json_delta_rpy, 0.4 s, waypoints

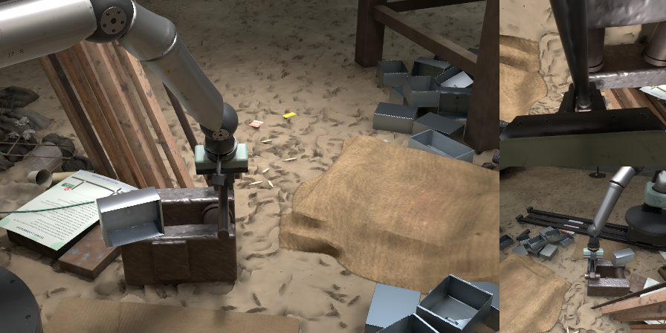R 622 -338 185, 39 10 -91, -27 96 -1, 21. Base. Camera -544 -697 951, 83 21 -51, 23 -97 -2

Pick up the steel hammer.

{"arm": {"position": {"x": 1.1, "y": 4.9, "z": 20.9}, "rotation": {"roll": -3.1, "pitch": 8.5, "yaw": 12.7}, "grip": 0.00}}
